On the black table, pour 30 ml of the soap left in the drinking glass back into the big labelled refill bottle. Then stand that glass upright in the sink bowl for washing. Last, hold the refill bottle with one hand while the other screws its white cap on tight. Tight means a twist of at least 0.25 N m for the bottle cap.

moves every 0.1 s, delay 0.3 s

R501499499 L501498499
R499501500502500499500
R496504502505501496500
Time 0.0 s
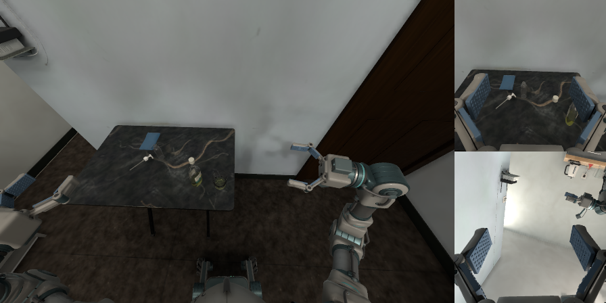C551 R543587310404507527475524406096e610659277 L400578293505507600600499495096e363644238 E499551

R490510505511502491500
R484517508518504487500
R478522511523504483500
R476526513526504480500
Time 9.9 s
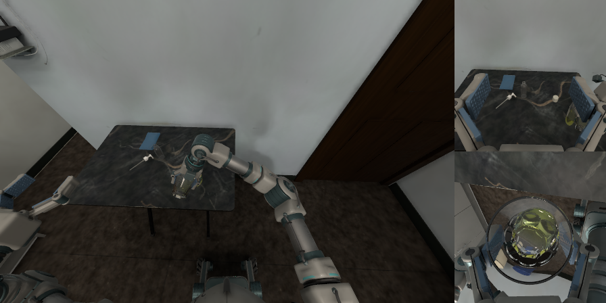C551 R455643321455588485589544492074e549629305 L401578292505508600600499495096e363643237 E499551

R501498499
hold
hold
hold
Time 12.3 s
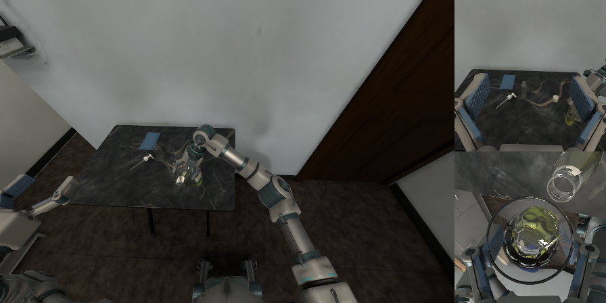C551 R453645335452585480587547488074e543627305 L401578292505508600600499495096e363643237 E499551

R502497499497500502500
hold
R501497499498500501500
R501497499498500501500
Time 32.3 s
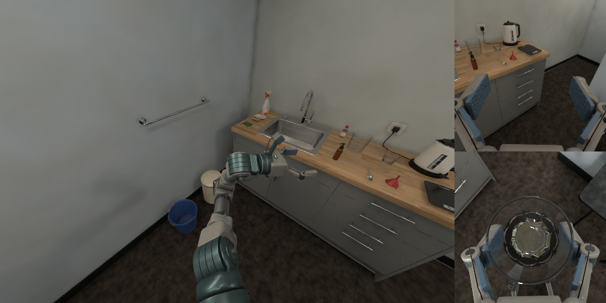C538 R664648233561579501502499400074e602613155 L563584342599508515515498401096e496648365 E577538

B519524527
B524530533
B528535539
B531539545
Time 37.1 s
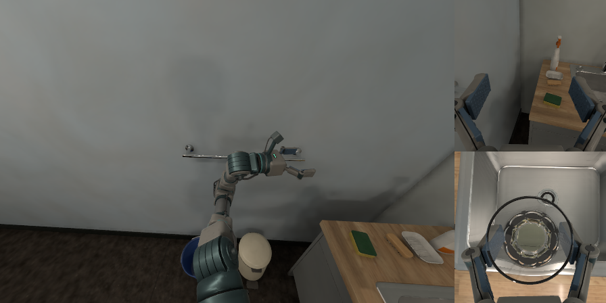C538 R663649236561579501502500400074e602613160 L563584344599508515515499401096e495650367 E577538

E448502
E418503
E389505
E365506
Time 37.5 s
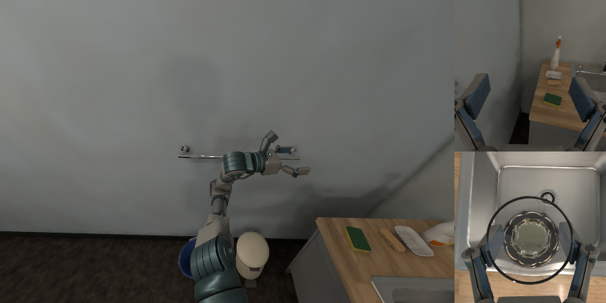C538 R662649245561579504507500400074e605613165 L556584347598507520521499402096e488650367 E574538

E347507
E336507
E332507
E337507
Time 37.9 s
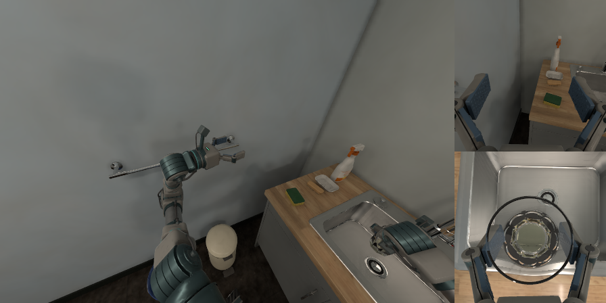C539 R637648318552579532552500415074e623612221 L496583360577507563563499423096e426649346 E547539

E348506
E367506
E392504
E423503
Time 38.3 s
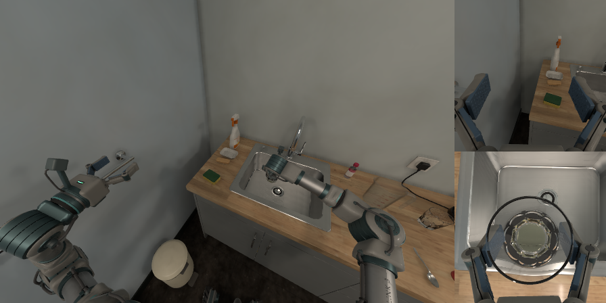C541 R546647386519579558595500470074e598612303 L411582325517507598598499483096e368649269 E506541

E455502
hold
hold
hold
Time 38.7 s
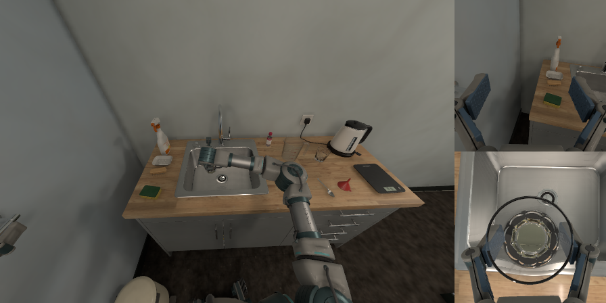C542 R473647390491579560599500515074e556611339 L378582277472507596596499528096e363648207 E480542

hold
hold
hold
R505501503
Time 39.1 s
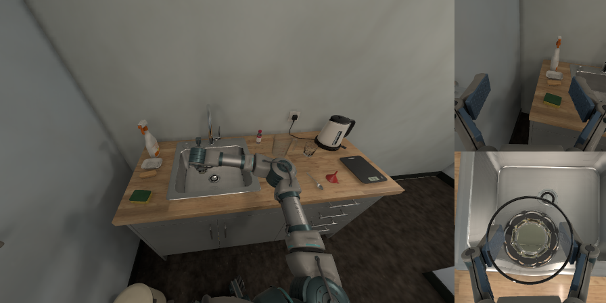C542 R465647389489579560598500519074e551611341 L376582271468507594595499532096e365648201 E477542

R511504508
R519509515500501500500
R525513522500502500500
R531517528
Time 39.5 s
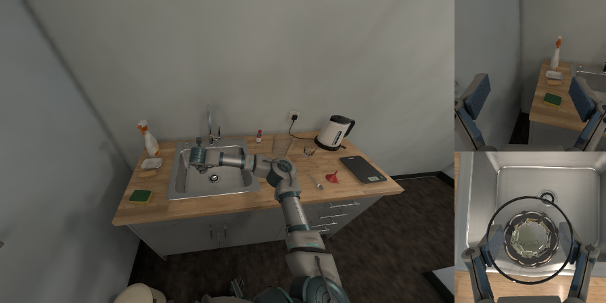C542 R466648390489579560598500519074e551611342 L376582271468507594595499532096e365648201 E477542

R535519532500502500500
R536520533500502501500
R536519533501502501500
R536519532501502500500
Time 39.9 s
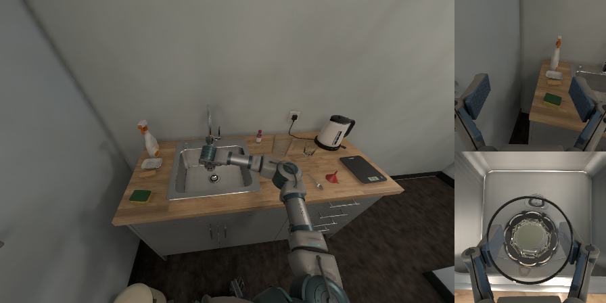C542 R477655400490580560598499517074e558615342 L376582271468507594595499532096e365648201 E477542

R535520532500502500500
R531524530500502500500
R526527528501502500500
R517533524
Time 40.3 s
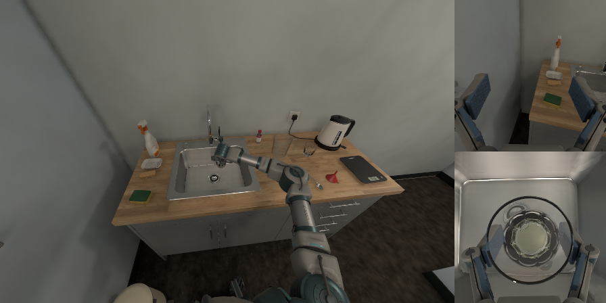C542 R492664415492579560599500514074e565620341 L376582271468507594595499532096e364648201 E477542

R509539521
R503543517
R499545514
R498543510
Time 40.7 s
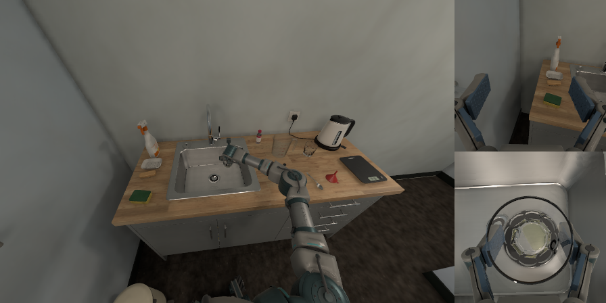C542 R501678427493580560599500512074e566626341 L376582271468507594595499532096e364649201 E477542

R499541505
R499537501
R499533499
R499525498
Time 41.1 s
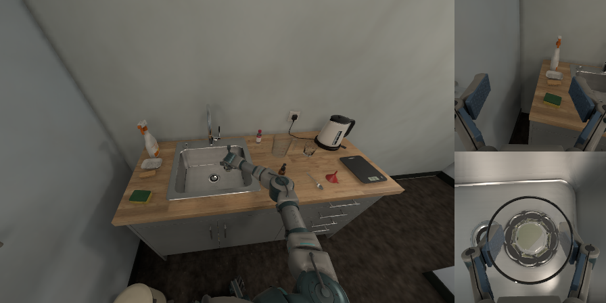C542 R501698434493579560599499512074e557636340 L376582271468508594595499532096e364649201 E477542

R500519498
R501511498
R500506497
R500501498
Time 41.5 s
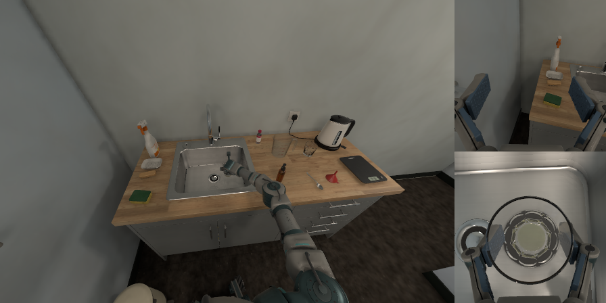C542 R501712434493579561599499512074e551644339 L376582271468507594595499532096e364648201 E477542

R501499498500501500500
hold
hold
hold
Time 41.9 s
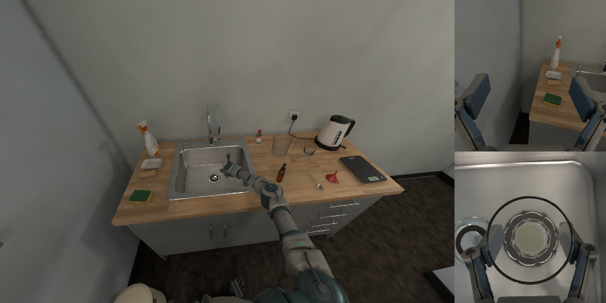C542 R501715434493579561599499512074e549646338 L376582271468507594595499532096e364649201 E477542

hold
hold
R501497498
hold
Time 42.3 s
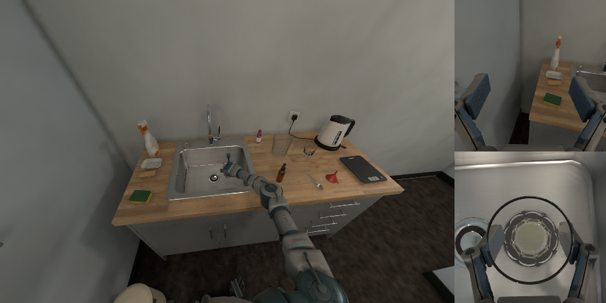C542 R501715434494579561599499512074e548646338 L376582271468507594595499532096e364649201 E477542

hold
hold
R501499499
R501501499
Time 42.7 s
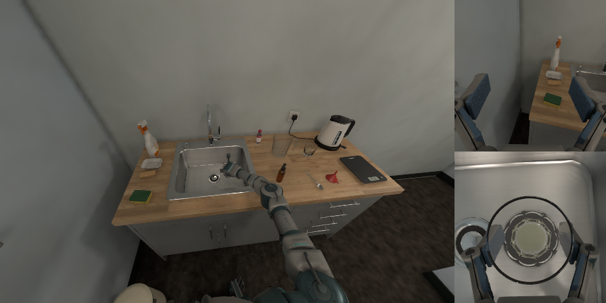C542 R501715434494579561599499512074e549646338 L376582271468507594595499532096e364649201 E477542

R501503498
R501503498
R501503498
R501504498
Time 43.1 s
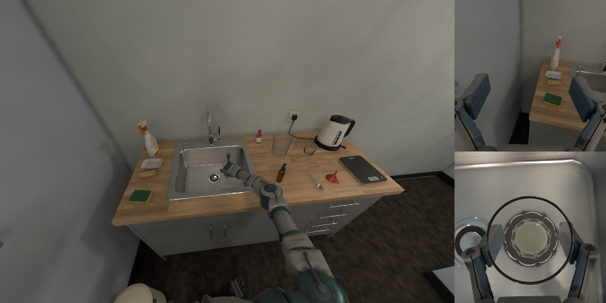C542 R501716434494579561599499511074e548646338 L376582271468507594595499532096e364649201 E477542

R501504498
R501498498
hold
hold
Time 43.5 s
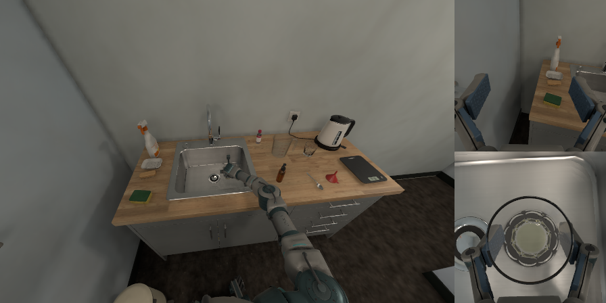C542 R501718434493579561599499512074e546648338 L376582271468507594595499532096e364649201 E477542

hold
R502497498
hold
R502498499500500500521
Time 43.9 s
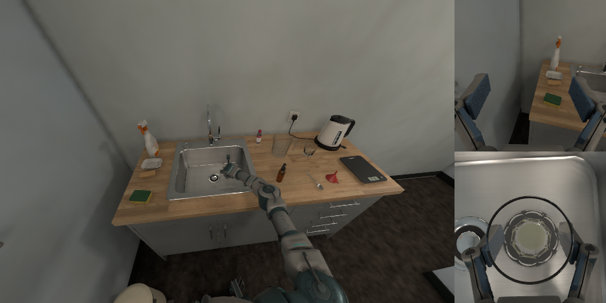C542 R501718434493579561599499512074e546648338 L376582271468507594595499532096e364649201 E477542

hold
hold
hold
hold
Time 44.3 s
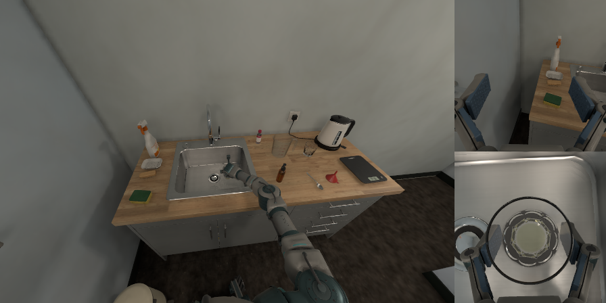C542 R501718434494579561599499512081e546648338 L376582271468507594595499532096e364649201 E477542

R501495497
R501490496
R502481495
R502471494
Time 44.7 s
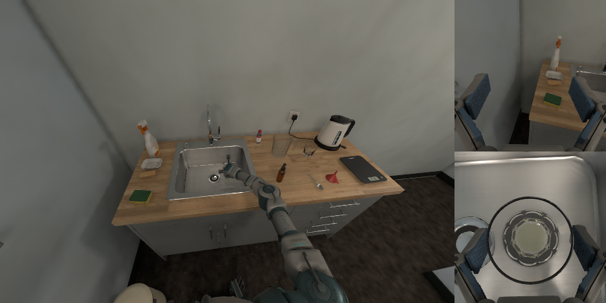C542 R501718434494579561599499512096e546648338 L376582271468507594595499532096e364649201 E477542

R502461493
R502454493
R502450493
R502447493
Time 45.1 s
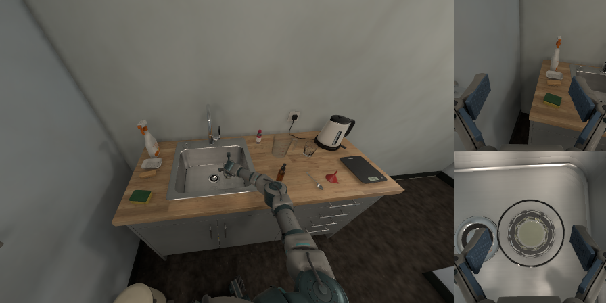C542 R501709432494579561599499511096e553643339 L376582271468507594595499532096e364649201 E477542

R502447494
R502446494
R502446494
R502447493
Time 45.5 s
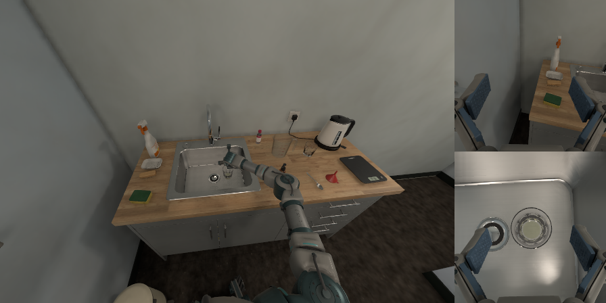C542 R501688430494579561599499511096e561633341 L376582271468507594595499532096e364649201 E477542

R504451488499501500500
R507456482499504500500
R509464477500506501500
R510473474500508501500
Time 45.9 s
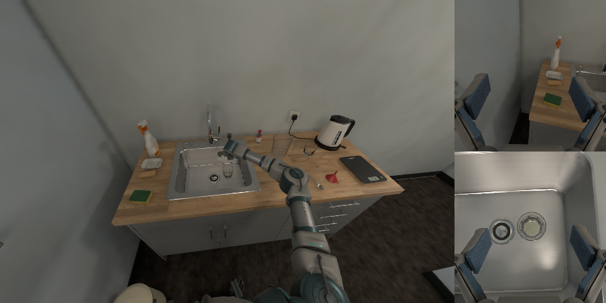C542 R502666427494579561599499511096e566623341 L376582271468507594595499532096e364649201 E477542

R509483477500507500500
R506489484500505500500
R504495491499503500500
hold
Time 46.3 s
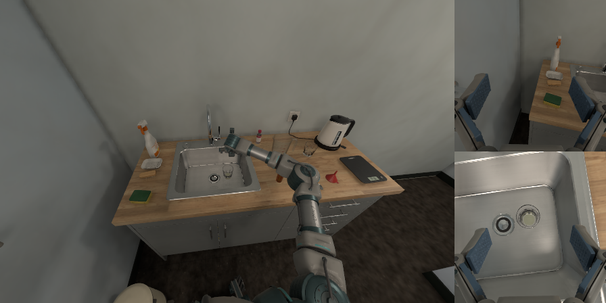C542 R505652417498579561600500502096e572616340 L376582271468507594595499532096e364649201 E477542

hold
R501499499
hold
B496500500
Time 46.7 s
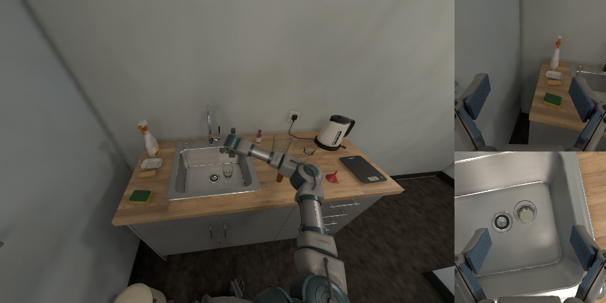C542 R506650414501579561600500498096e574614339 L376582271468507594595499532096e364649201 E477542

B488500500
B477500500
B467500500
B457500499
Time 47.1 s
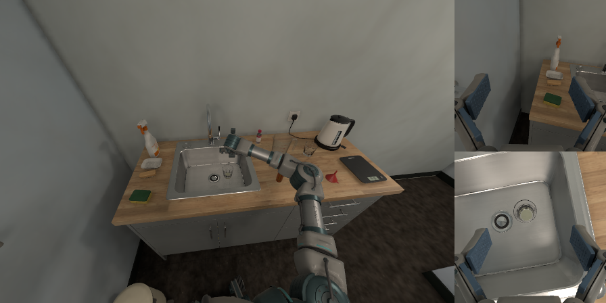C542 R506651414501580560600500498096e575614339 L376582271468508594595499532096e364649201 E477542

B448500499
B441500499
B437500499
B434500500
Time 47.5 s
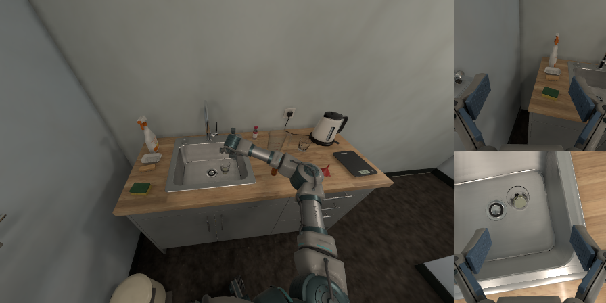C542 R506650413501580561600500498096e574614341 L376582271468507594595499532096e364649203 E477542

B433500500
B433500499
B436500499
B440500499
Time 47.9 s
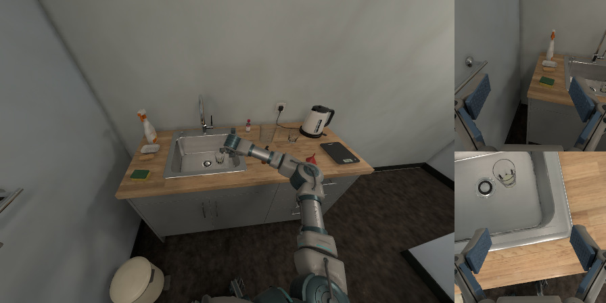C542 R506650414501580561600500498096e573614342 L376582271468507594595499532096e363649204 E477542

B446500500
B454500500
B464500500
B474500499
